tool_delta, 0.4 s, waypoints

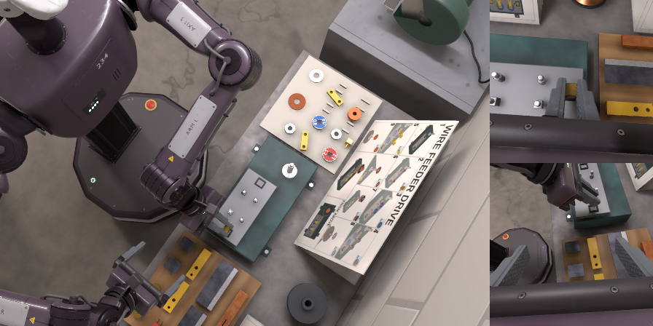R -199 1199 41, 45 69 56, 78 0 -62, 110. L -54 1302 132, 55 74 -38, -58 1 -82, 13. Base. Camera 1401, 0 97 23, 100 0 0

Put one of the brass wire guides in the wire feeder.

R501500501500500500500 L497502504500500499487 B500500500
